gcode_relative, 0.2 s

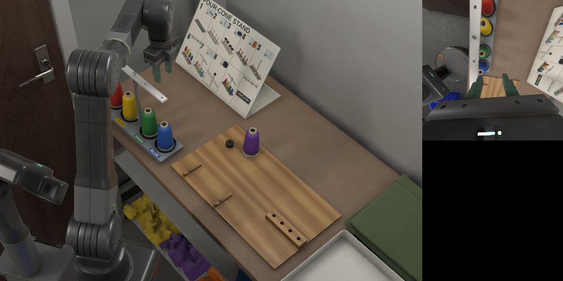R 603 2 276, 0 1 -100, 95 -32 0, 43. Base. Camera -595 -490 1469, 63 18 -76, 28 -96 1

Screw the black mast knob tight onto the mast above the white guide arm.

G91 G1 X-0.4 Y-47.2 Z-12.3 A-0.3 B0.0 C5.6 S43.4
